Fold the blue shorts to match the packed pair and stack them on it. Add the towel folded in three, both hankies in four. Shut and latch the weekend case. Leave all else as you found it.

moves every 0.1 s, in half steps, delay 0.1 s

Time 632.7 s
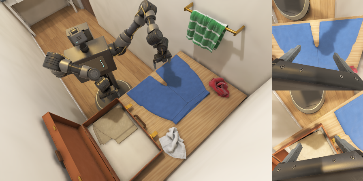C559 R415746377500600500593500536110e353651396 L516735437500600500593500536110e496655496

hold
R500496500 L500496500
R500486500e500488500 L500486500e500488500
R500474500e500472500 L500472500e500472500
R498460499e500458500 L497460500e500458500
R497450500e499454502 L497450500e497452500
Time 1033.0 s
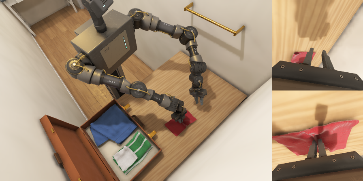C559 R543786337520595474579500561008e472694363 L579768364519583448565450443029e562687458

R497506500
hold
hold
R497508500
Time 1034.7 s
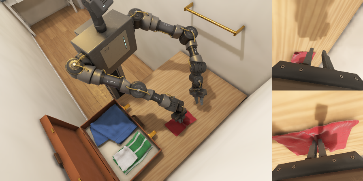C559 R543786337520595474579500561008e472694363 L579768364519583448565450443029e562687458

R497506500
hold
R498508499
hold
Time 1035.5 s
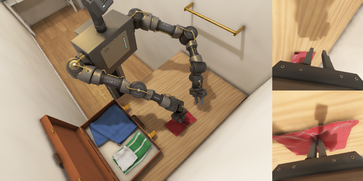C559 R543786337520595474579500561008e472694363 L579768364519583448565450443029e562687458

hold
hold
hold
R497506500
hold
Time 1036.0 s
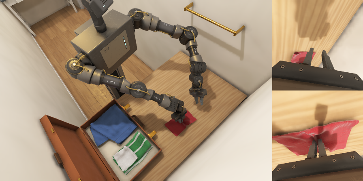C559 R543786337520595474579500561008e472694363 L579768364519583448565450443029e562687458

R498508499
hold
R497506500
hold
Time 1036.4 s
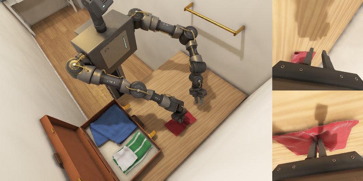C559 R543786337520595474579500561008e472694363 L579768364519583448565450443029e562687458

hold
R497508500
hold
hold
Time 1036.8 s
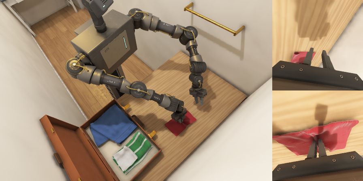C559 R543786337520595474579500561008e472694363 L579768364519583448565450443029e562687458

hold
R497506500
hold
R498508499
hold
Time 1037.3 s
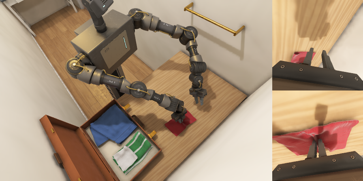C559 R543786337520595474579500561008e472694363 L579768364519583448565450443029e562687458

R497506500
hold
hold
R497508500
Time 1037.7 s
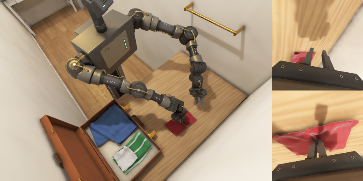C559 R543786337520595474579500561008e472694363 L579768364519583448565450443029e562687458

hold
hold
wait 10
R501502498
hold
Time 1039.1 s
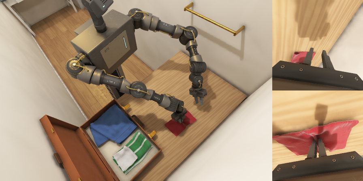C559 R543786337520595474579500561008e472694363 L579768364519583448565450443029e562687458

R500502500500500500495
hold
hold
hold
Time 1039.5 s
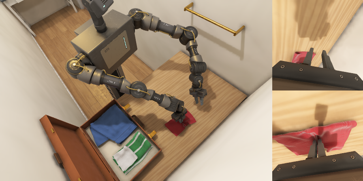C559 R543786337520595474579500561003e472694363 L579768364519583448565450443029e562687458

R500500500
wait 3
R500500500500500500510
R500500500500500500504
hold
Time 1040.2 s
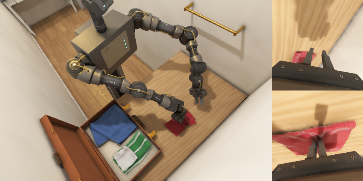C559 R544786337520595474579500561013e472694363 L580768364519583448565450443029e562687458

R500500500500500500495
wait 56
R498502499
R498504499
hold
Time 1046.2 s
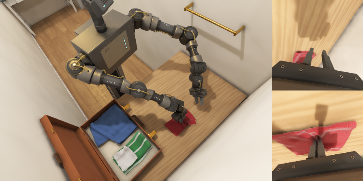C559 R544786337520595474579500561004e472694363 L580768364519583448565450443029e562687458

hold
hold
R500504500500500500510
hold
hold
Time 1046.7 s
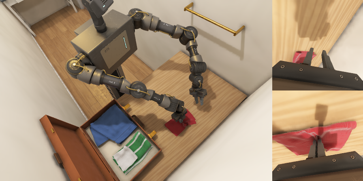C559 R544786337520595474579500561004e472694363 L579768364519583448565450443029e562687458

hold
R498504499
R498502499
R498502499500500500510
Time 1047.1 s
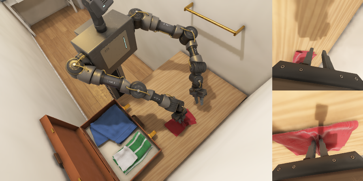C559 R544786337520595474579500561014e472694363 L579768364519583448565450443029e562687458

hold
hold
R500504500
R500504500500500500511
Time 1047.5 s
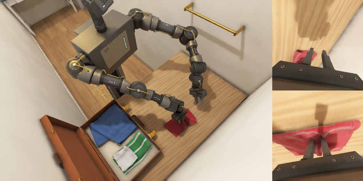C559 R544786337520595474579500561024e472694363 L579768364519583448565450443029e562687458

hold
hold
R498506499
hold
hold
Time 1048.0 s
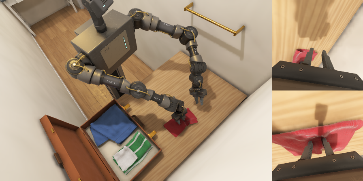C559 R544786337520594474579500561034e472694363 L579768364519583448565450443029e562687458

R498504499
hold
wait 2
R498506499
hold
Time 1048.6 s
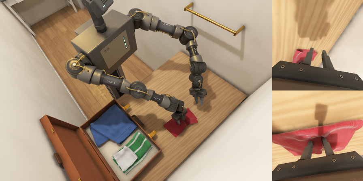C559 R544786337520595474579500561034e472694363 L579768364519583448565450443029e562687458

hold
R497504500
hold
R498506499
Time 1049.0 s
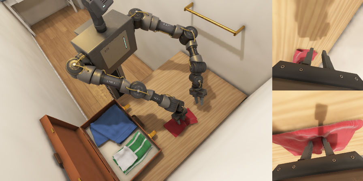C559 R544786337520594474579500561034e472694363 L579768364519583448565450443029e562687458

hold
hold
R498504499
hold
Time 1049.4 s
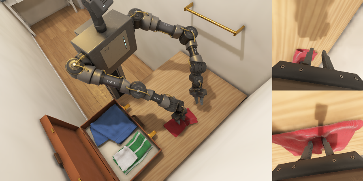C559 R544786337520594474579500561034e472694363 L579768364519583448565450443029e562687458

R498506499
hold
hold
R498504499
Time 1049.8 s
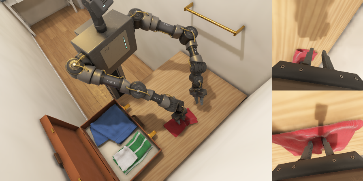C559 R544786337520594474579500561034e472694363 L579768364519583448565450443029e562687458

hold
R498506499
hold
hold
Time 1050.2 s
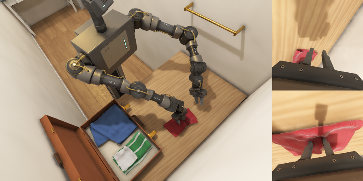C559 R544786337520595474579500561034e472694363 L579768364519583448565450443029e562687458

R498504499
hold
R498506499
hold
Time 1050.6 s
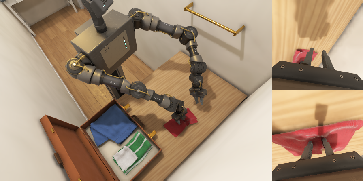C559 R544786337520595474579500561034e472694363 L579768364519583448565450443029e562687458

hold
R498504499
hold
R498506499
hold
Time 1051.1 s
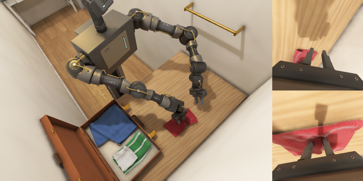C559 R544786337520595474579500561034e472694363 L579768364519583448565450443029e562687458

hold
R498504499
hold
R498506499
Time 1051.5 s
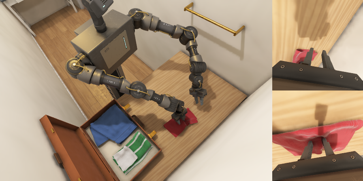C559 R544786337520595474579500561034e472694363 L579768364519583448565450443029e562687458

hold
hold
R498504499
hold
R498506499
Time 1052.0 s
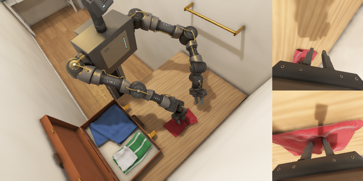C559 R544786337520595474579500561034e472694363 L579768364519583448565450443029e562687458

hold
hold
R498504499
hold
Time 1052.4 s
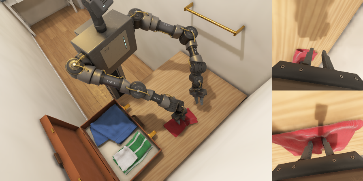C559 R544786337520594474579500561034e472694363 L579768364519583448565450443029e562687458

R498506499500500500510
hold
R497504500
hold
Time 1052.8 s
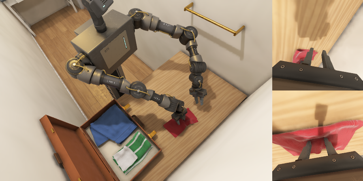C559 R544786337520594474579500561044e472694363 L579768364519583448565450443029e562687458

R498504499500500500508
hold
R497504500502500501506
hold
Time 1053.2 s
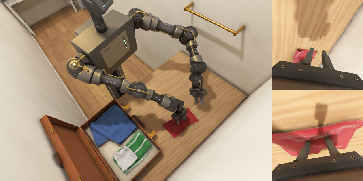C559 R544786337520594474579500561057e472694363 L579768364519583448565450443029e562687458

R498504499
R498506499
hold
hold
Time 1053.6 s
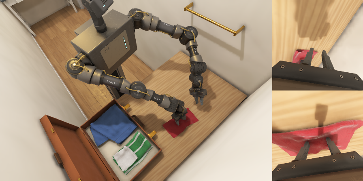C559 R544786337520595475579500561058e472694363 L579768364519583448565450443029e562687458

hold
R498500499e497504495
R497498500500502500500e495506488
R497492500e491508479
R495488503500504500496e491506479
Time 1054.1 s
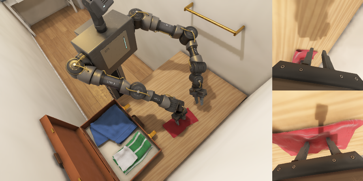C559 R544786337520595474580500561058e472694362 L580768364519583448565450443029e562687458

R496488502498504499497e491506482
R497492497498508499488e493506486
R496496492498510499500e493508489
R496500489498512499500e495508493
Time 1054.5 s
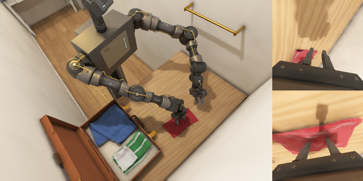C559 R543784337519594473582500557052e470696358 L579768364519583448565450443029e562687458

R499504489e496508499
R501510493e498508506
R500510497e499508507
R498510499e499510507
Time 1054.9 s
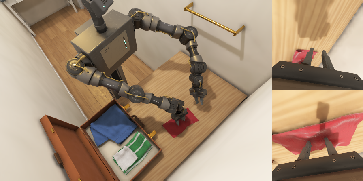C559 R543785335518594471584500554046e469697358 L580768364519583448565450443029e562687458

Re499506502
R500502500
hold
R500500500500502500500
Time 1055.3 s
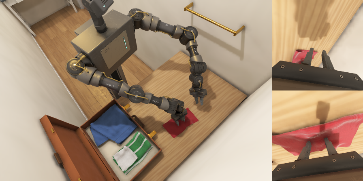C559 R543786335518594471584500554046e469698358 L579768364519583448565450443029e562687458

hold
hold
hold
R500502500
hold
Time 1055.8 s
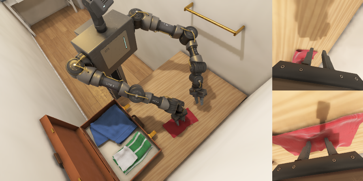C559 R543786335518594471585500553046e469698359 L580768364519583448565450443029e562687458

R501504498
R501506498
hold
hold
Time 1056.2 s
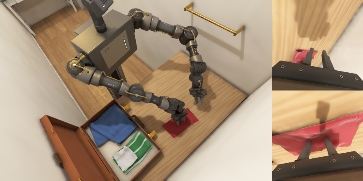C559 R543786335518594471585500553046e470697360 L579768364519583448565450443029e562687458

hold
hold
hold
R498508499
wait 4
R498506499500500500494
hold
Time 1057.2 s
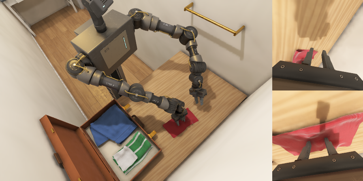C559 R543786335518594471585500553046e470697360 L579768364519583448565450443029e562687458

R498508499500500500494
hold
R498506499500500500493
hold
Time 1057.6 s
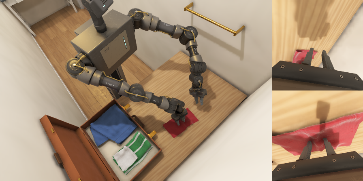C559 R543786335518594471585500553040e470697360 L579768364519583448565450443029e562687458

hold
R497508500
R498508499500500500494
hold
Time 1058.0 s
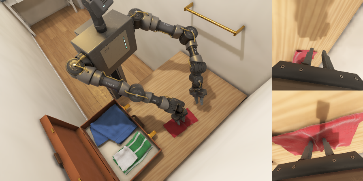C559 R543786335519594471585500553028e470697360 L579768364519583448565450443029e562687458

R497508500502500501494
hold
R497508500500500500492
hold
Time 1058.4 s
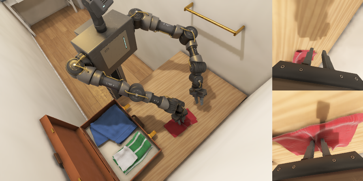C559 R543786335518594471585500553016e470697360 L579768364519583448565450443029e562687458

hold
hold
R496508499502500501493
R497508497502500501493
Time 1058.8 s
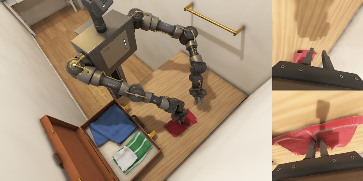C559 R543786335519594470585500553008e469697359 L579768364519583448565450443029e562687458

R498506499502500501495
hold
hold
R498508499
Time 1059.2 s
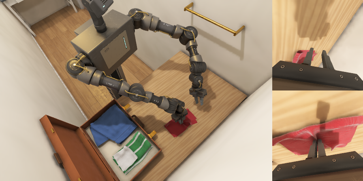C559 R543786335518594471585500553005e470697360 L579768364519583448565450443029e562687458

hold
R497506500
hold
R498508499
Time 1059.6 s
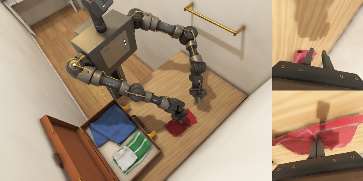C559 R543786335518594471585500553002e470697360 L579768364519583448565450443029e562687458

hold
hold
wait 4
R498502499
R497500500e490512487
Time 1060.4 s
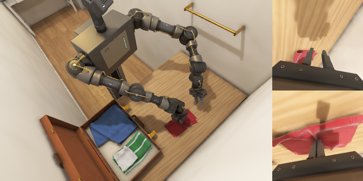C559 R543786335518594471585500553002e470697360 L579768364519583448565450443029e562687458

R496496499e485516477
R494490500e485512474
R496484499e490508478
R497480500
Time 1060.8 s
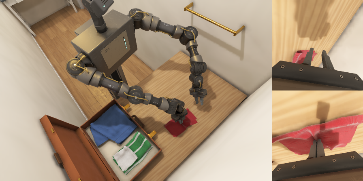C559 R543785335518594471585500553002e468699356 L580768364519583448565450443029e562687458

R497480500500498500500
R496480499
R496482499
R496480499
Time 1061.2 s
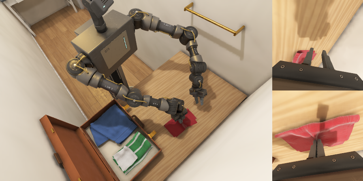C559 R542781335519594471584500554002e466700352 L580768364519583448565450443029e562687458

R497480500
R497480500
R496482499
R496482499
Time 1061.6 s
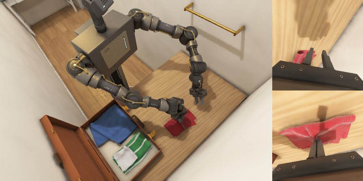C559 R541777335518594471584500554002e465700350 L580768364519583448565450443029e562687458

R496484499
R497484500
R497488500
R499492502
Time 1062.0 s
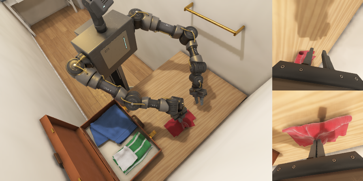C559 R541774334518594471584500554002e464699348 L579768364519583448565450443029e562687458

hold
hold
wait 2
R499504502
R500508503500498500500
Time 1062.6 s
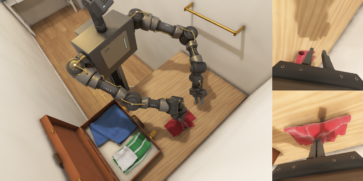C559 R541773335518594471584500554002e464699347 L580768364519583448565450443029e562687458

R500512503500496500500
R503512503500496500500
R502514504500496500500
R502514504500496500500
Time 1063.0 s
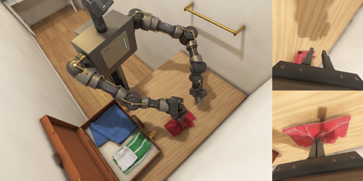C559 R541775335519594472583500556002e464700348 L580768364519583448565450443029e562687458

R500514503500496500500
R503514503500496500500
R503516503500496500500
R502516501498496499500
